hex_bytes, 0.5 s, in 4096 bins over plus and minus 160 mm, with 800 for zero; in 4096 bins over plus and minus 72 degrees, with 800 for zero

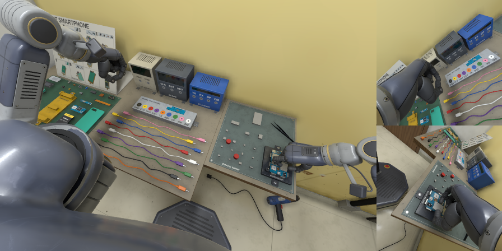R 349 543 186, -2 100 1, -92 -3 40, 9, tips 18 29 107, 18 62 108, 6 45 64, -10 42 58, -22 42 52. L -230 330 408, 0 100 0, -38 0 -93, 0, tips 16 -42 103, 19 -52 106, 7 -44 64, -10 -43 56, -22 -42 51. Base. Camera 566, 0 83 56, 100 0 0

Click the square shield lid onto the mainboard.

80080981783B84E788FFF800800800800800800800800800800800800800800800800800800800800800FFC7E38DB87F7D573F88D8017F48028007F780580580480A800800800
